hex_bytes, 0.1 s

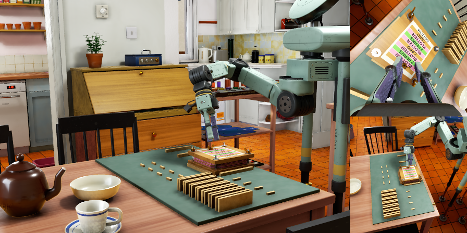R 129 330 1540, 14 88 -46, -30 -41 -86, 28. Base. Camera 1199, 0 16 99, 100 2 0

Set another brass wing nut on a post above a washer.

7FA8098008FF7BD62BC9F800800800
